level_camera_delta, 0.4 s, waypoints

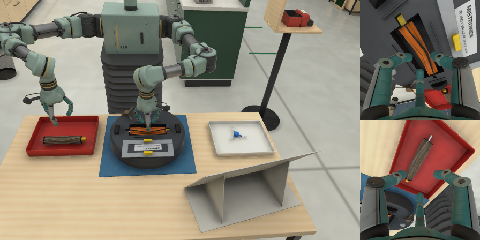R -461 774 889, 0 100 0, -10 0 100, 66, tips 0 -41 147, 35 20 147, -35 20 147. L -90 803 909, 1 100 3, 12 3 -99, 42, tips 0 34 147, 23 -13 147, -24 -13 147. Base. Camera 1720, 4 65 76, 100 -6 0

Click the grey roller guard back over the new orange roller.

R500500501500500500501t500500500i500500500m500500500 L505476438497503501491t500492500i498501500m502501500 B500500500
